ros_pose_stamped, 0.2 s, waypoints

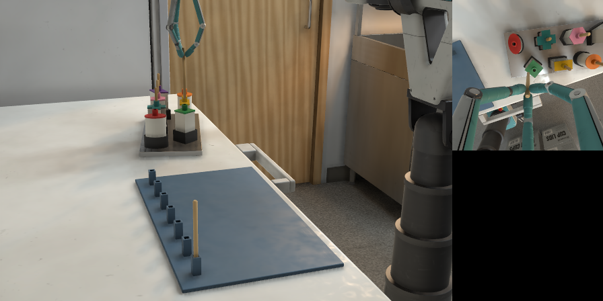R 450 -496 1130, 0 1 -100, -81 -59 0, 5, tips 0 -9 200, 8 4 200, -7 5 200. Base. Camera 903 1022 1425, -33 -88 -34, -94 35 0
pose: {position: {x: 0.4502, y: -0.4957, z: 1.1300}, orientation: {x: -0.892, y: 0.453, z: 0.001, w: 0.003}}
gripper: {position: 0.0050}
thumb: {thumb_x: 0.0000, thumb_y: -0.0094, thumb_z: 0.1996}
index: {index_x: 0.0080, index_y: 0.0044, index_z: 0.1996}
middle: {middle_x: -0.0068, middle_y: 0.0046, middle_z: 0.1999}
base: {forward: 0.0000, left: 0.0000, turn_left: 0.000}

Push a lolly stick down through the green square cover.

pose: {position: {x: 0.4452, y: -0.5135, z: 1.1164}, orientation: {x: -0.892, y: 0.453, z: 0.000, w: 0.000}}
gripper: {position: 0.0000}
thumb: {thumb_x: 0.0000, thumb_y: -0.0074, thumb_z: 0.1990}
index: {index_x: 0.0050, index_y: 0.0026, index_z: 0.1982}
middle: {middle_x: -0.0031, middle_y: 0.0031, middle_z: 0.1987}
base: {forward: 0.0000, left: 0.0001, turn_left: 0.000}
